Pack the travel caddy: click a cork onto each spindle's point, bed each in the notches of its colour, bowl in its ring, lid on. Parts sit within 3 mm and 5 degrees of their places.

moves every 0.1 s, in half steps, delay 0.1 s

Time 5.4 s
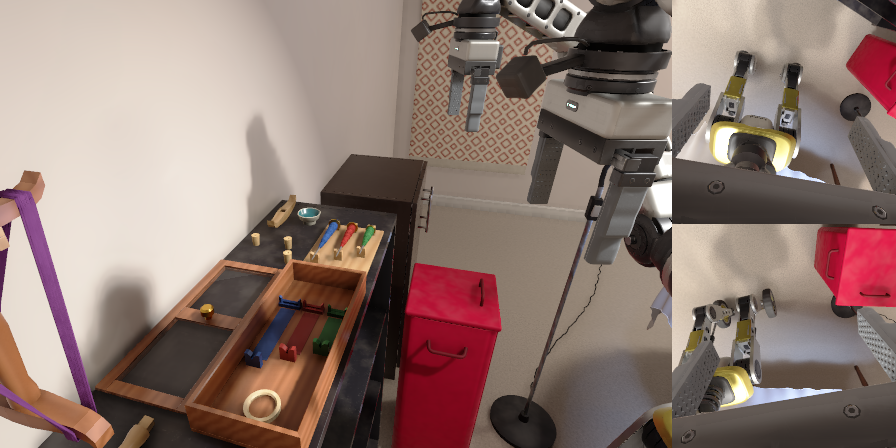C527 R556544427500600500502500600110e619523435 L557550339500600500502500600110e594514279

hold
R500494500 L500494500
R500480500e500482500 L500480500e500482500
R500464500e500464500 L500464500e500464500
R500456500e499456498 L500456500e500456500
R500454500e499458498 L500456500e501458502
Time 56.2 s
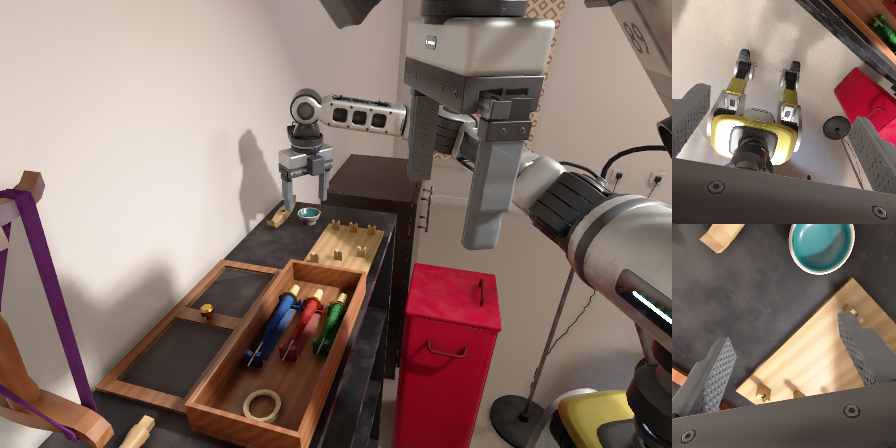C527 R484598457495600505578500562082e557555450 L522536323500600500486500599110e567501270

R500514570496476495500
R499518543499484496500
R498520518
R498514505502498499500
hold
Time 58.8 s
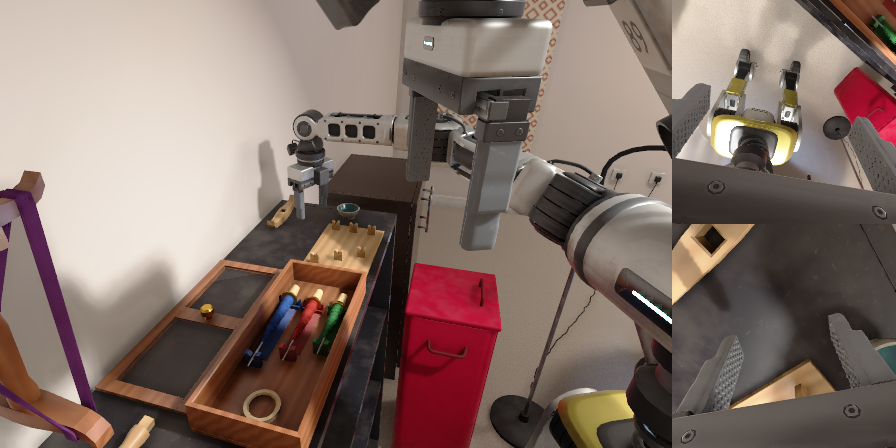C527 R487612477499600501568500574082e555557449 L522536323500600500486500599110e567500270

R536458512501532502500
R534470511500534500500
R533478507497534499500
R530482506497534499500
R530488506500534500500
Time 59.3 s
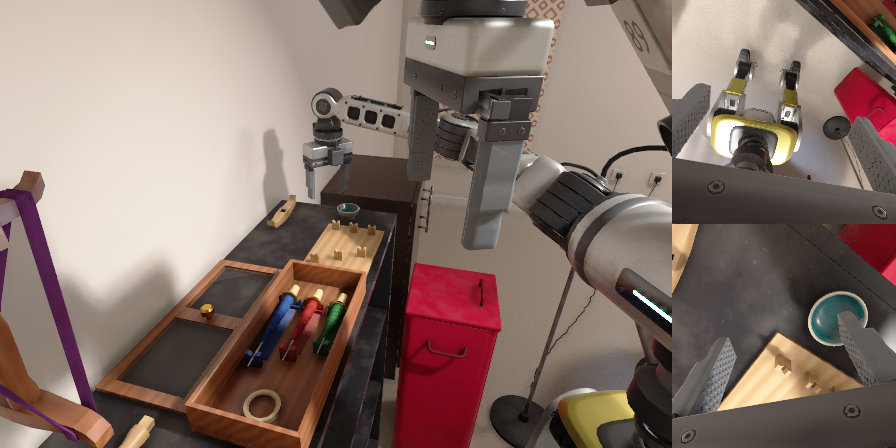C527 R497601480499600501587500550082e564559453 L522536323500600500486500599110e567500270

R530492506500534500500
R530496506497534499500
R527500505497532499500
R527508505499526498500
R525514506499520498500
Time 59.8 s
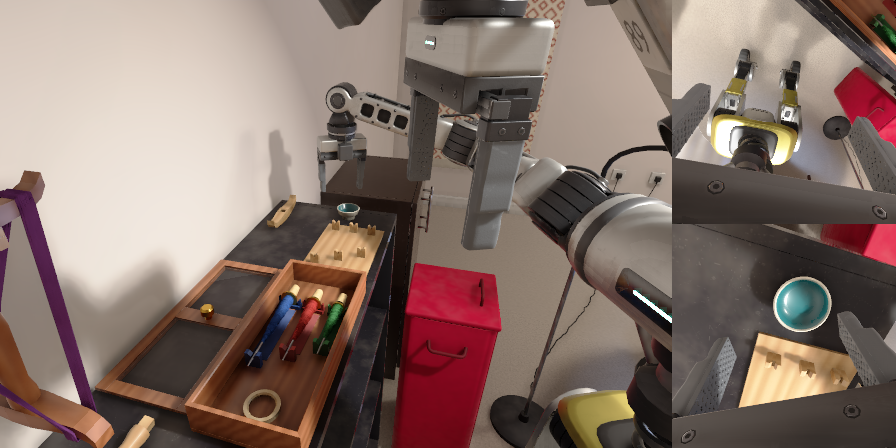C527 R505599482500600500598500519082e570563455 L522536323500600500486500599110e567500270

R516522503498512501500
R506524500
R503516501
hold
hold
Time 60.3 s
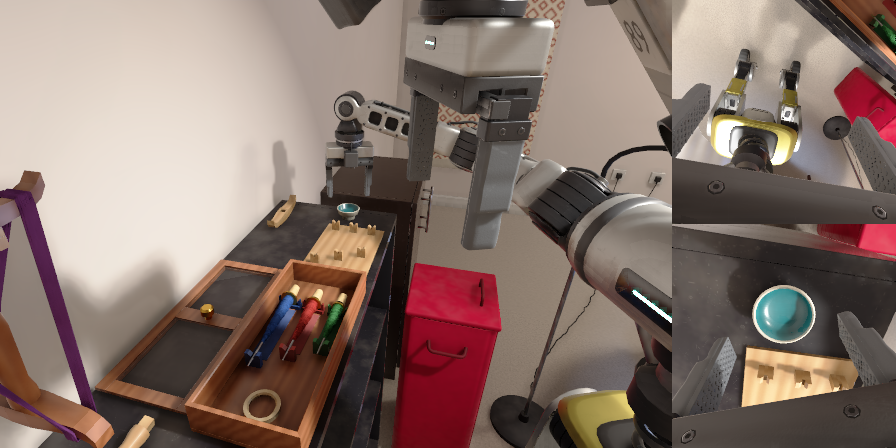C527 R509604483500600500600500509082e574567456 L522536323500600500486500599110e567500270

hold
R500518500
R500538500
R500550500
R500550500
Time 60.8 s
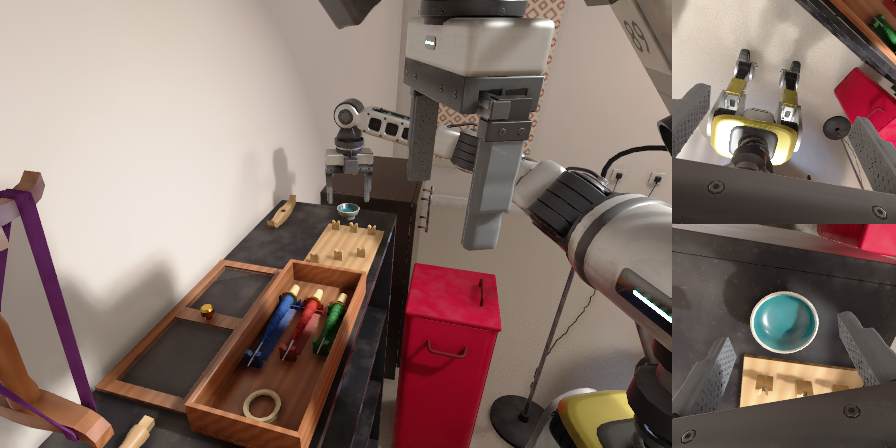C527 R509609483500600500600500509082e575567456 L522536323500600500486500599110e567500270

R501536502
R500516500
R500504500
R500502500
R500500500502500499469
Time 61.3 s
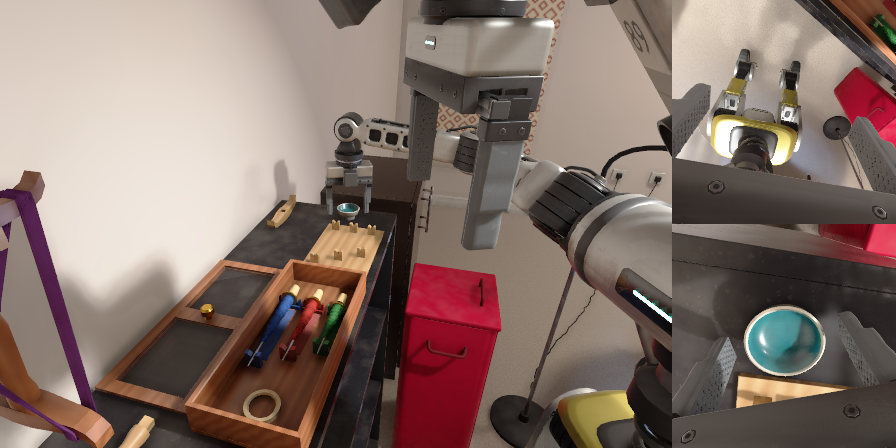C527 R509616483500600500600500509082e576568457 L522536323500600500486500599110e567500270

R500500500
hold
hold
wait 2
R499476496
R495450487
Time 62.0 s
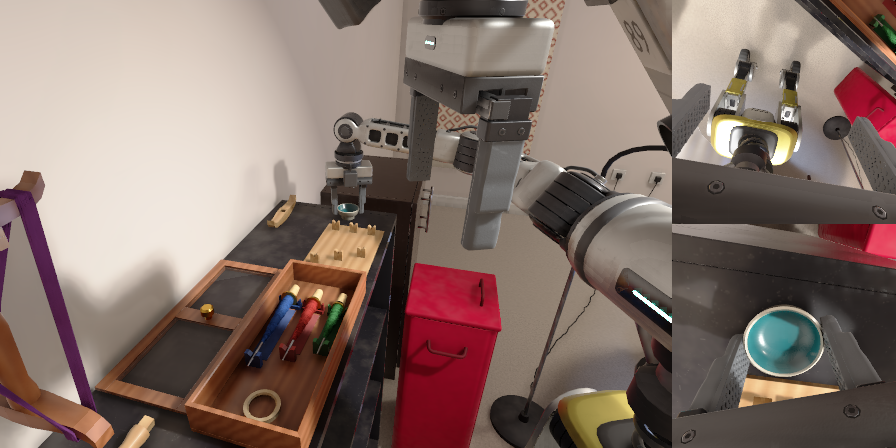C527 R509615483500600500600500509056e576568457 L522536323500600500486500599110e567500270

R481438460
R469440435
R465450417
R465460411
R466468408498500501500
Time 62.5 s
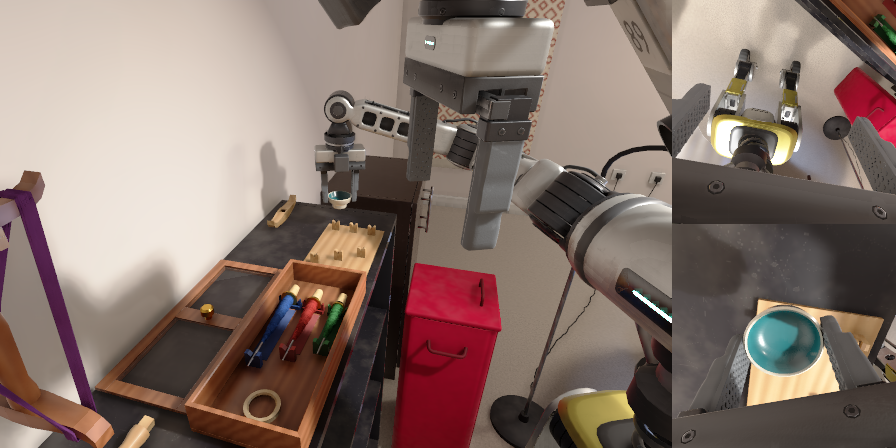C527 R502600467500600501600500509056e572565456 L522536323500600500486500599110e567500270

R467472405
R469476405
R471480404e467468486
R470484402
R470484402
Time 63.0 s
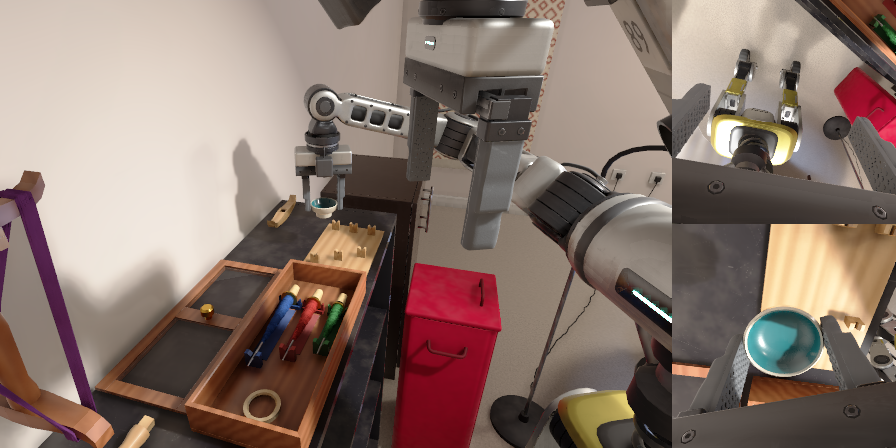C527 R494594441500600501600500509056e564558453 L522536323500600500486500599110e567500270

R474488401
R474490401
R476492400e455470470
R476496400e455466465
R478498399e454470462
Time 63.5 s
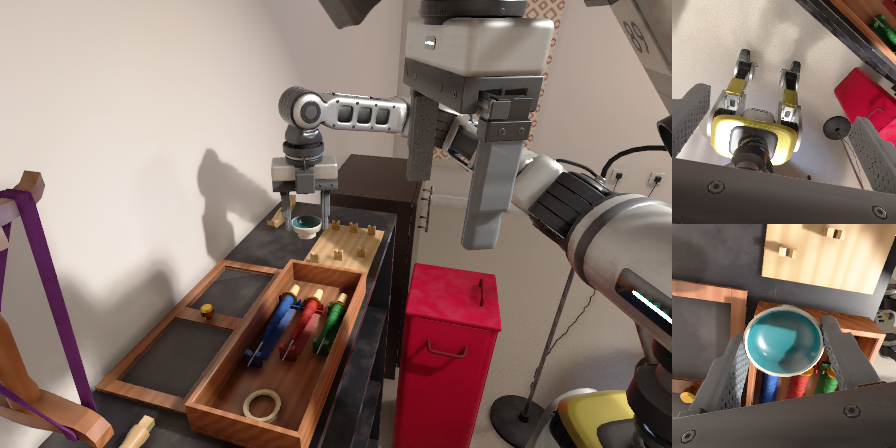C527 R487591416500600500600500509056e551550446 L522536323500600500486500599110e567500270

R478500399e450476457
R480502399e450476450
R482504398e450476446
R482506398e451482443
R482508400e452486439
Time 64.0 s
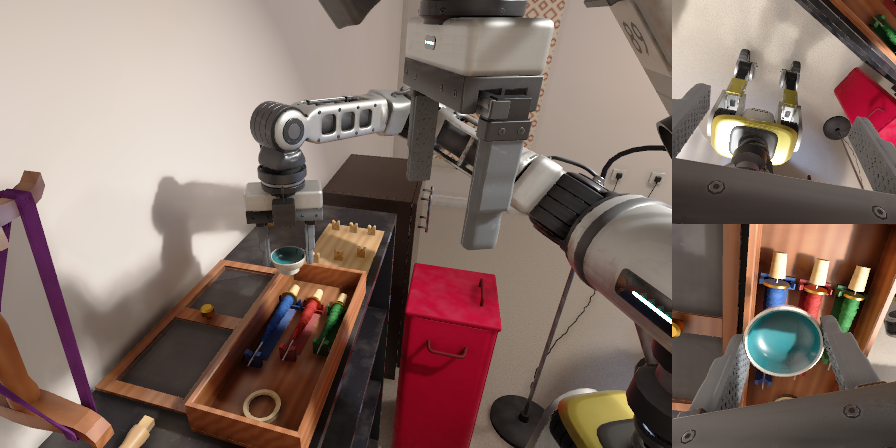C527 R482591388500600501600500509056e537542433 L522536323500600500486500599110e567501270

R484512399e455490436
R486514399e457492431
R489518400e460496427
R489520402e464500426
R491524405e467506427
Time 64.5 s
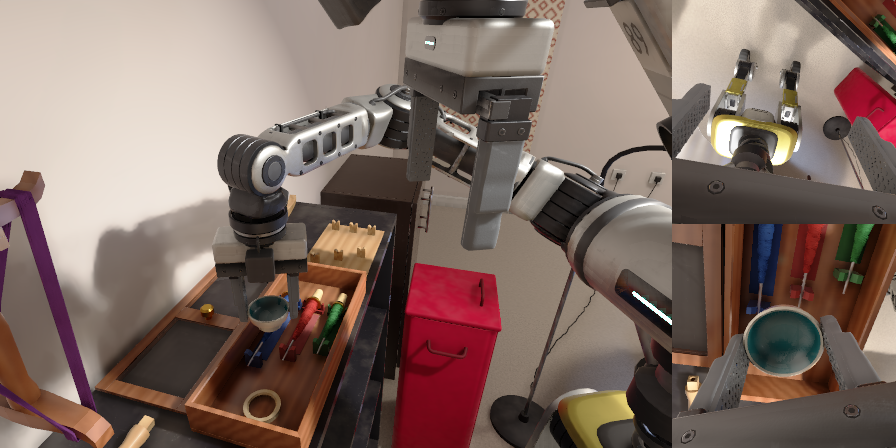C527 R478595359500600500600500509056e525539414 L522536323500600500486500599110e567501270

R493528417e471510434
R496534442e481514454
R499534468e488514474
R500522487
R499510498
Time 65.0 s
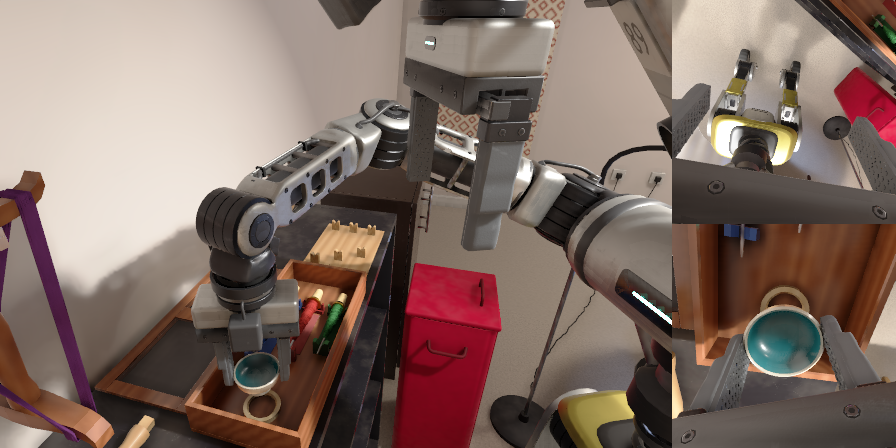C527 R476604340500600500600500509056e518542399 L522536323500600500486500599110e567501270

hold
hold
hold
R501516502499500498500
R503532501
R503536501
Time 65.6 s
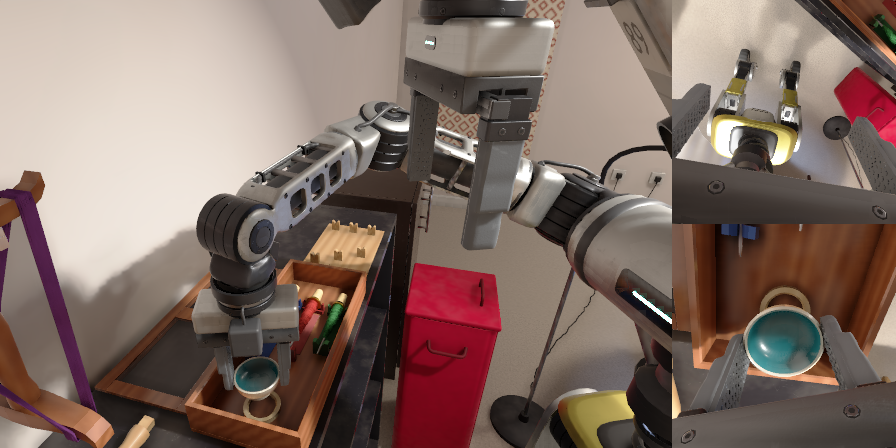C527 R476605340500600500600500509056e518544399 L522536323500600500486500599110e567501270

R500530500502500499500
R500524500
R500520500
hold
R500502500
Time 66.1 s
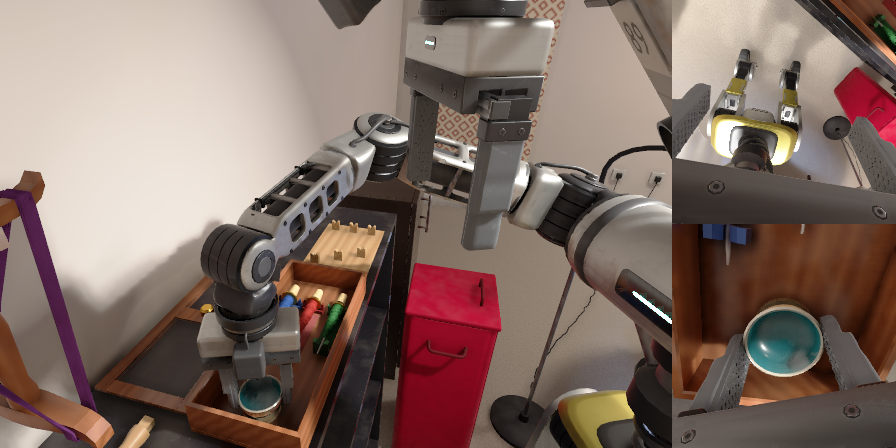C527 R476614340501600501600499509056e517547398 L522536323500600500486500599110e567501270

hold
hold
R500500500500498500511
hold
hold
hold
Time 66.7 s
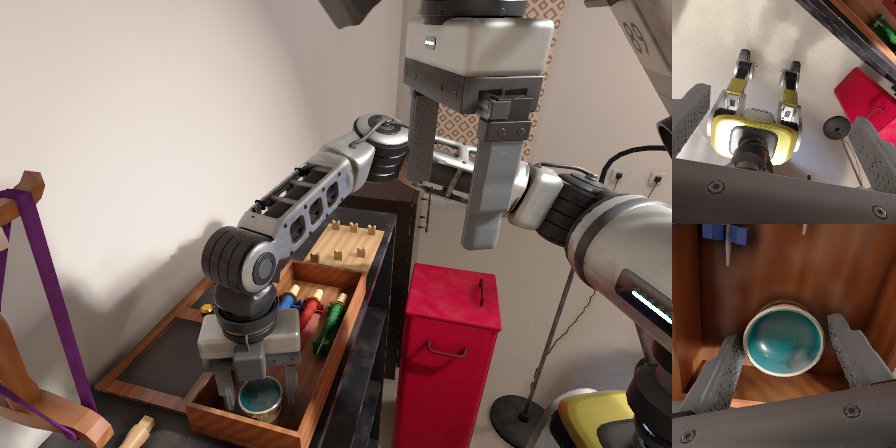C527 R476614340501600501599499510067e517548398 L522536323500600500486500599110e567501270

R500490500
R500472500
R498454501
R497442503503498501500e509468497
R487442522508492504500
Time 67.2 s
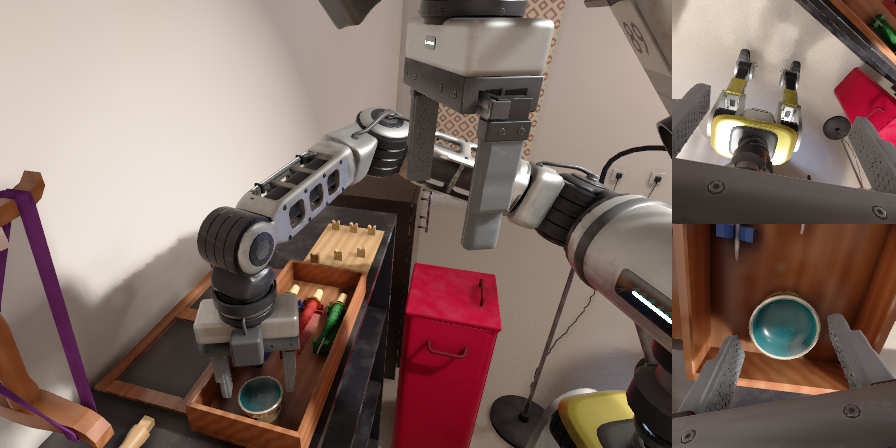C527 R476607340501600501599499510067e517545399 L522536323500600500486500599110e567501270

R467452549514486508500
R450466572516482509479
R442478581519480510500
R443486583518480508500
R443492583519480506500e503498508
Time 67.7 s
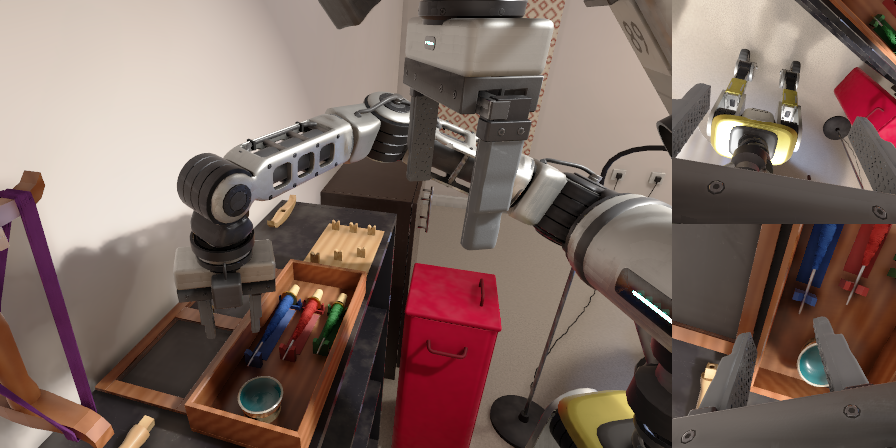C527 R465596357492599514597504526046e519540400 L522536323500600500486500599110e567500270

R443500583518480504500e501502504
R444504580518478504500e499508503
R452514571518480502500
R463526556515484501500
R477532536511490500500
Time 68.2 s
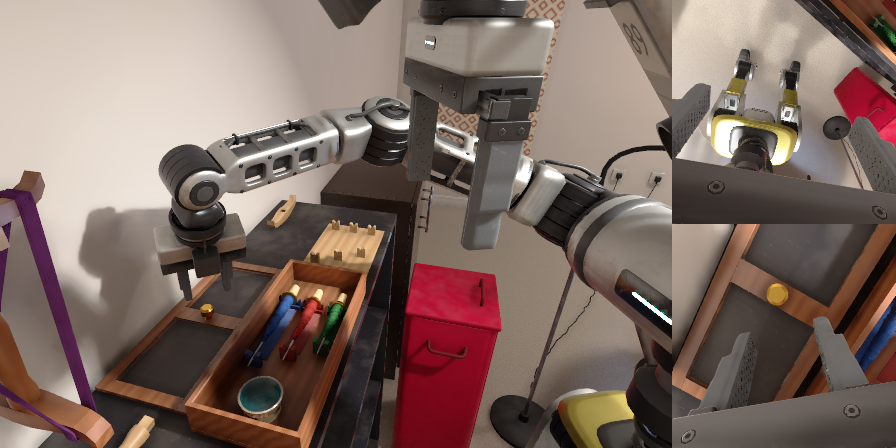C527 R450598378485595528590501544046e519542402 L522536323500600500486500599110e567501270

R487530517
R496518506
R501508502
R500502500500498500500
hold
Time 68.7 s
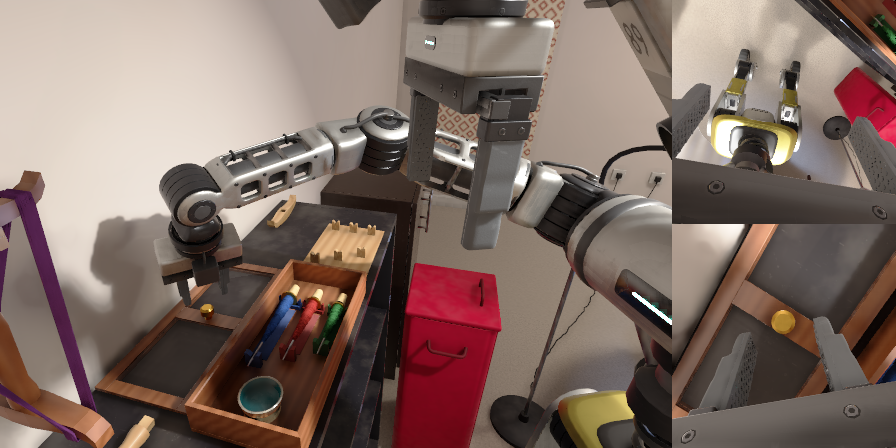C527 R448603382484594531588500547046e518546402 L522536323500600500486500599110e567501270

hold
R497518503
R494538507
R493550511
R493550511
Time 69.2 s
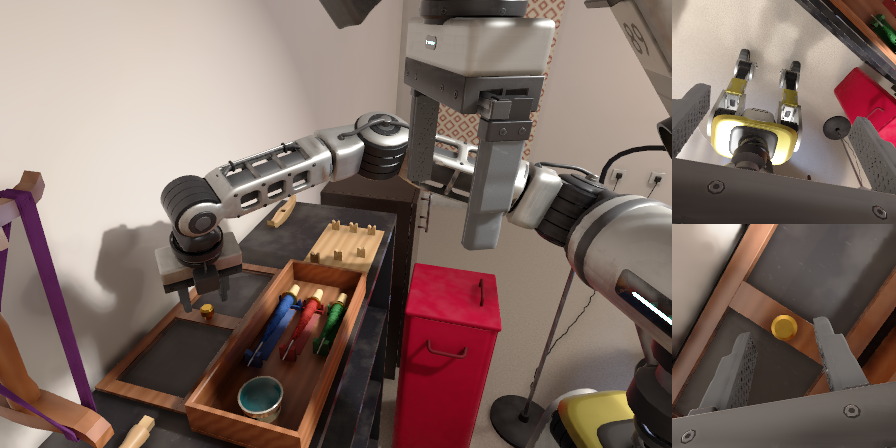C527 R447609383484594530588499547046e517548402 L522536323500600500486500599110e567501270

R496534508
R499516503
hold
hold
R500500500500500500460
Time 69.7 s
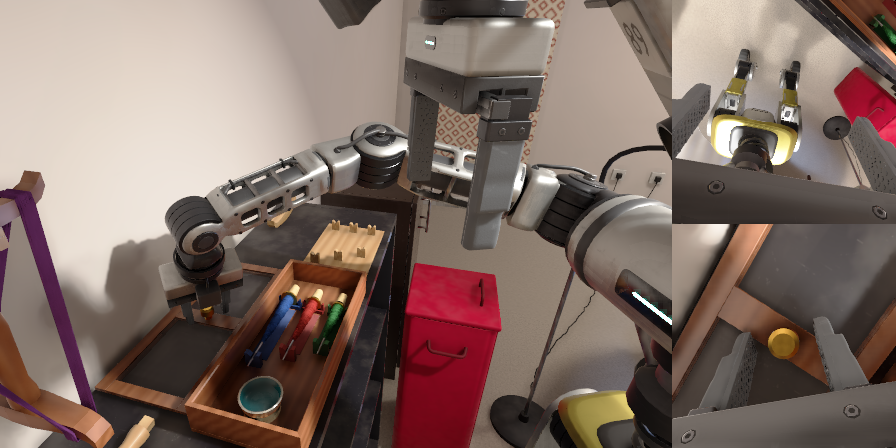C527 R446615384484594530588499547046e517552403 L522536323500600500486500599110e567501270

R500500500500500500460e501492497
R500500500500500500462
hold
hold
hold
R500472500
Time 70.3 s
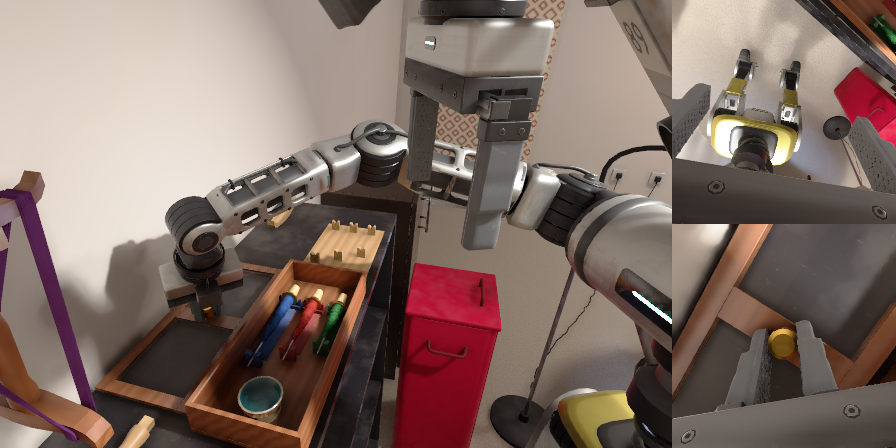C527 R446615384484594530588499547021e517551402 L522536323500600500486500599110e567501270

R503444497
R514418491499502503500
R528408483
R544410475e525446514
R559420470e527446516
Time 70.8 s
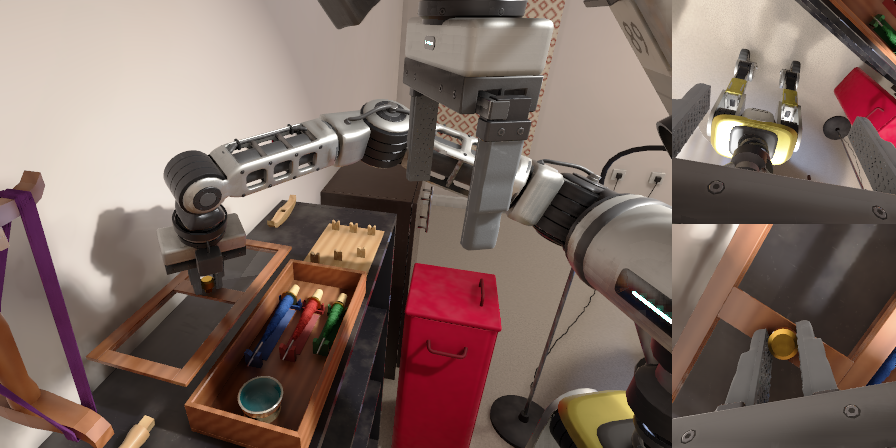C527 R451597381483594530588501547021e519544404 L522536323500600500486500599110e567501270

R573438467e527456522
R582456463e528464524
R589484465e525474527
R593512468e520486527
R583538476e511500524
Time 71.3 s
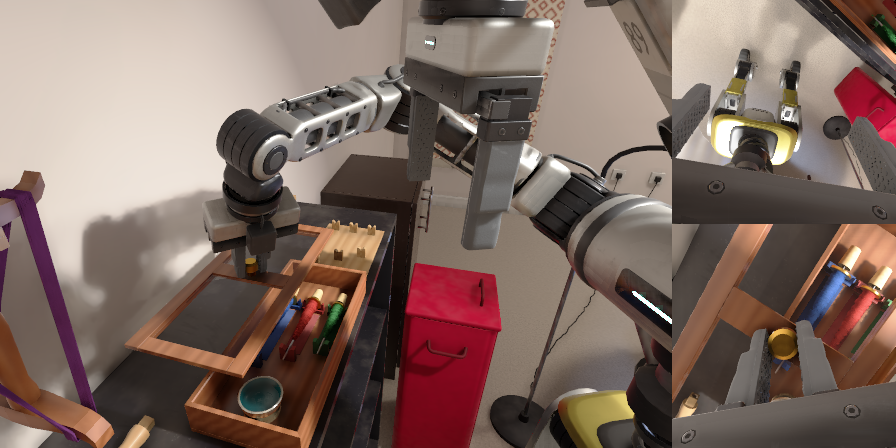C527 R472586372483594530588501547021e527532410 L522536323500600500486500599110e567501270

R566556482e502510518
R539558490e497514510
R518550496
R506530498499500498500
R502512499
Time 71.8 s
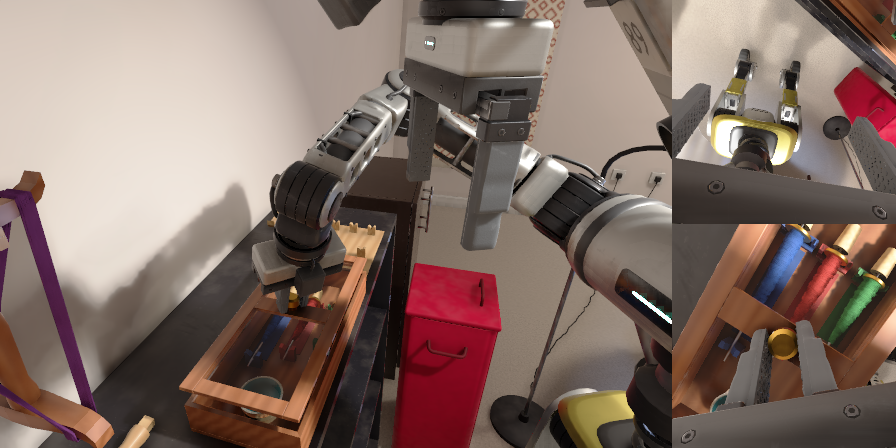C527 R485599369484594530588500547021e528534415 L522536323500600500486500599110e567501270

R500502500
hold
hold
R500506500
R500514500502502499500
R500522500
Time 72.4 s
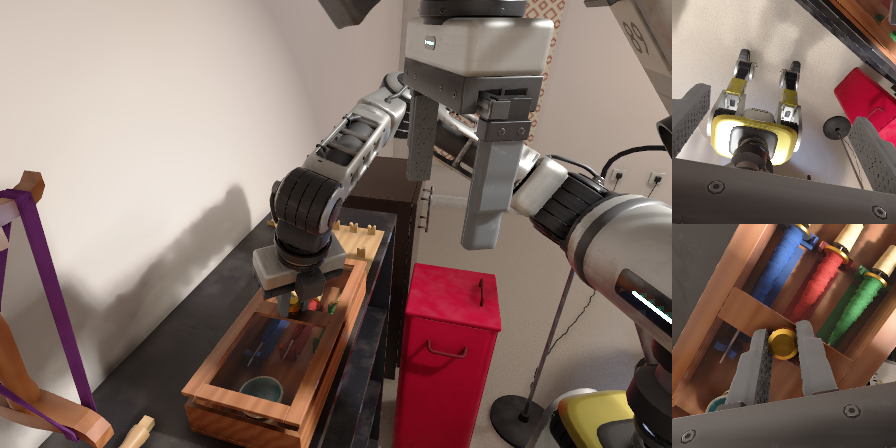C527 R485600369484594530588500547021e527535415 L522536323500600500486500599110e567501270

R500522500
R501514502
hold
R500502500499500498500
hold
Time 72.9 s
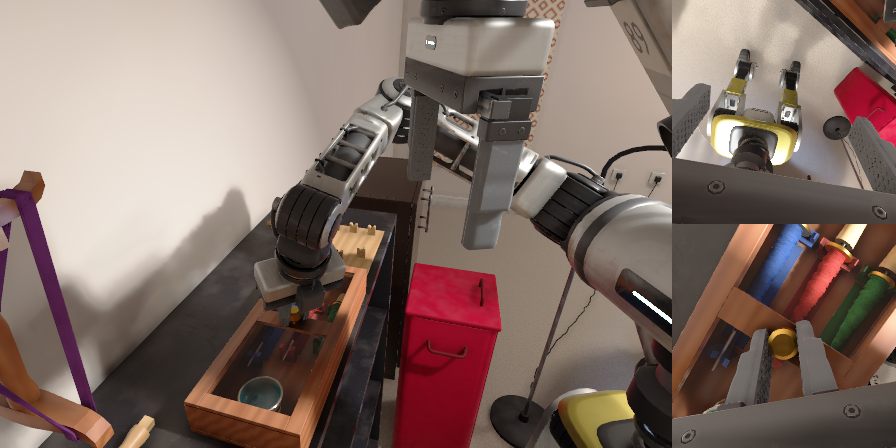C527 R485604369484594531589499546021e526537414 L522536323500600500486500599110e567501270

hold
R500502500500500500520
hold
hold
hold
R500496500
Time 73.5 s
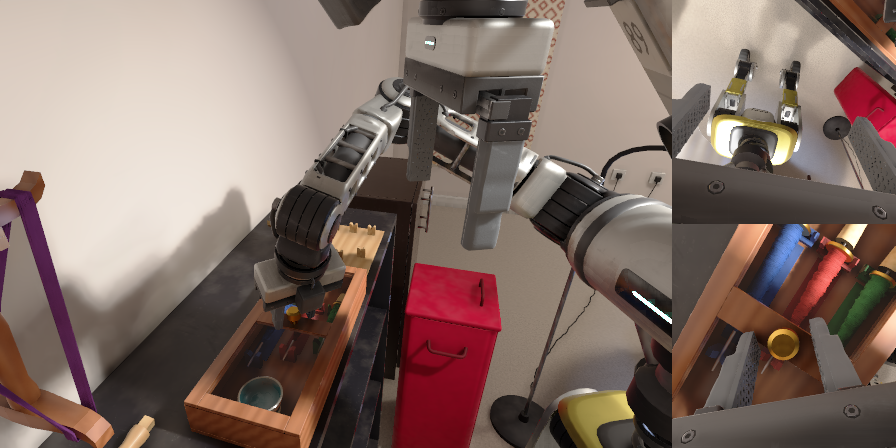C527 R485605369484594531589499546041e526537414 L522536323500600500486500599110e567501270

R500480500
R502462499
R513450495499500503500
R526444490500500506519e518470504
R534448489501500502500e519468499
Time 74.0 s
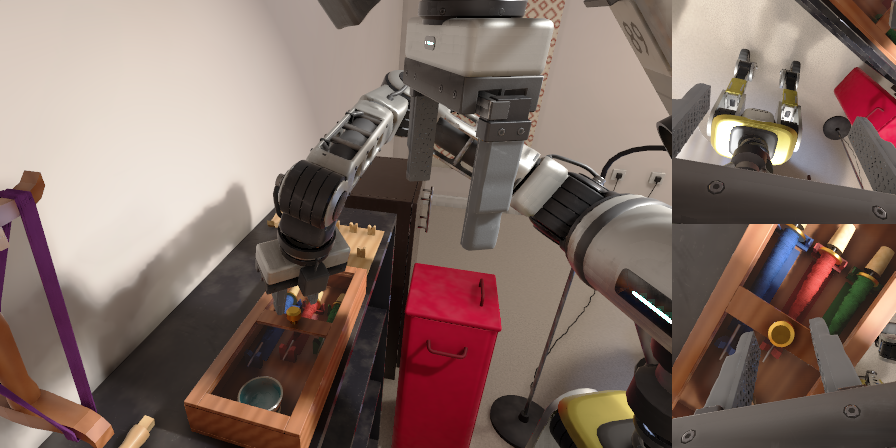C527 R486597369484594531589500546041e528535415 L522536323500600500486500599110e567501270

R536458489500500494500
R529470491
R519480495501500497500
R509490497
hold
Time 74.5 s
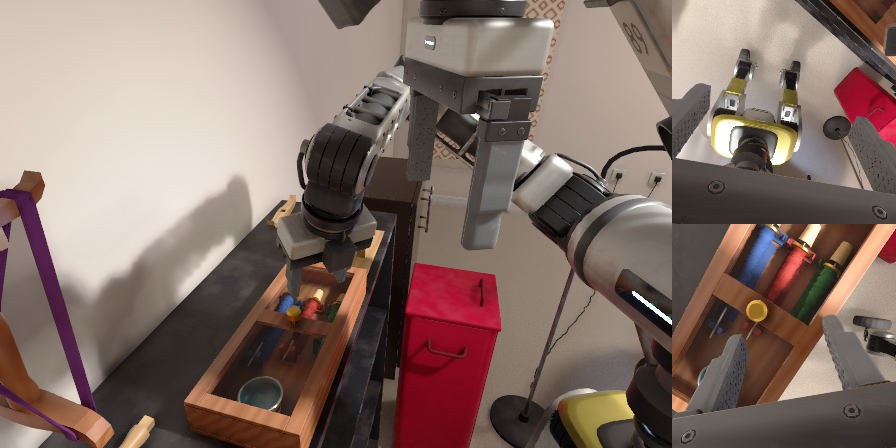C527 R494587366485594531589499546060e531529415 L522536323500600500486500599110e567501270

hold
hold
hold
hold
hold
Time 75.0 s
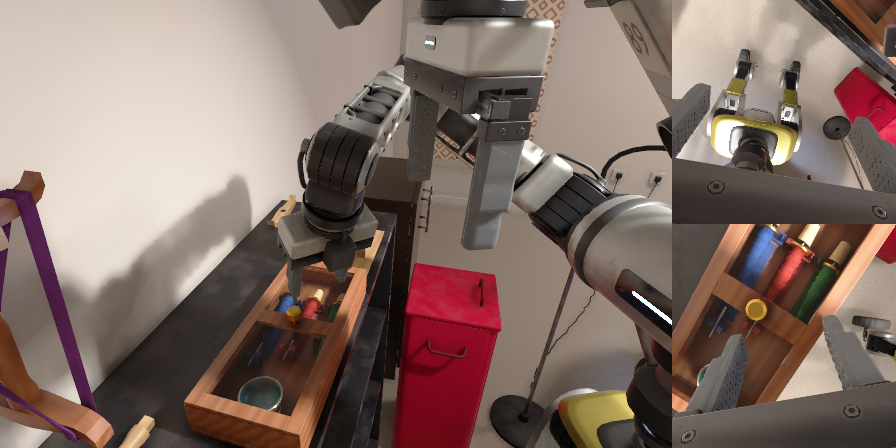C527 R494587366485594531589499546060e531529415 L522536323500600500486500599110e567501270

hold
hold
hold
hold
hold
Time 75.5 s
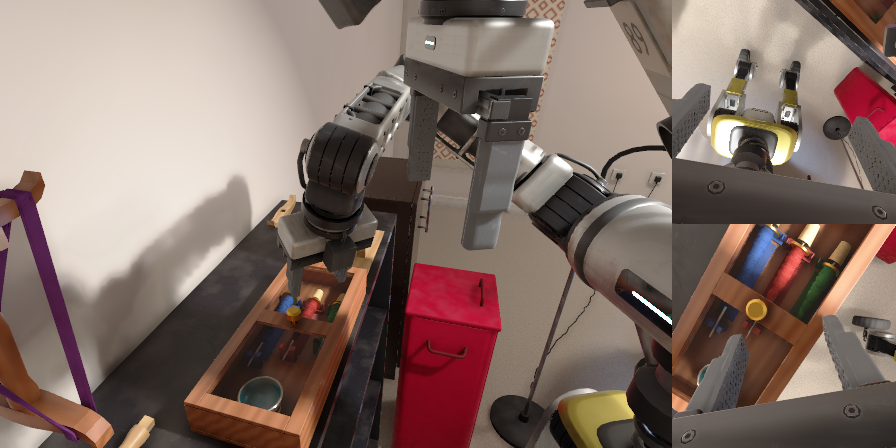C527 R494587366485594531589499546060e531529415 L522536323500600500486500599110e567501270

done
